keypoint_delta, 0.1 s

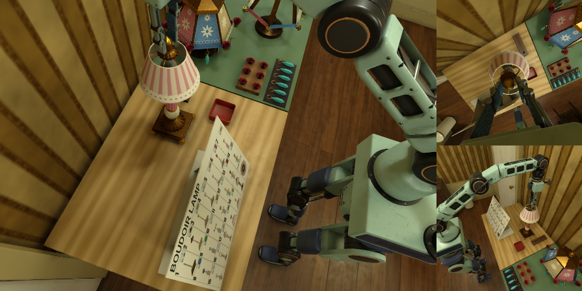R -68 507 511, 1 100 0, 52 0 85, 35. Base. Camera 929, 10 90 42, 99 -11 0

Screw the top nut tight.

R500500500525499492475500508
